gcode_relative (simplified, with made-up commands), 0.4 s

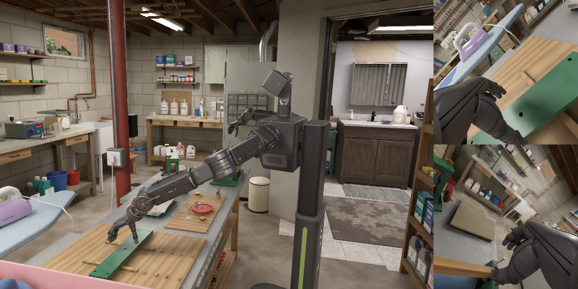R 563 -518 303, 19 -6 -98, 96 -18 19, 44, tips 12 11 105, 18 67 105, 4 67 105, -11 68 102, -23 70 92. L 442 658 80, 0 0 -100, -97 -25 0, 80, tips 13 7 104, 18 -86 105, 4 -86 105, -10 -86 102, -24 -85 87. Base. Camera -351 1414 667, 46 -86 -20, -88 -48 2

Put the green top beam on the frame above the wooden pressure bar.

T1 G91 G1 X0.0 Y0.0 Z0.0 A0.0 B0.0 C0.0 S43.5
T2 G91 G1 X2.1 Y-1.2 Z-37.1 A0.0 B0.0 C0.0 S79.9
